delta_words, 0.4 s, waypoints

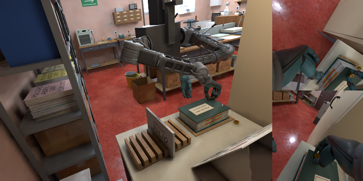R 381 484 758, -1 100 0, 97 1 26, 15, tips 13 32 124, 25 61 125, 6 62 125, -10 41 57. L 304 509 879, -4 25 -97, -1 -97 -24, 41, tips 15 -19 124, 21 -74 125, 4 -75 125, -13 -75 121. Base. Camera 569, -6 45 89, 99 12 0

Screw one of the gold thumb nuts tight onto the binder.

R left 1 down 1 away 1 cw 22 close 15t505518494i498491497m500491496r500500500 L up 1 away 1 tipaway 0 close 1t500501500i500500500m500499500r500500500 B500500500
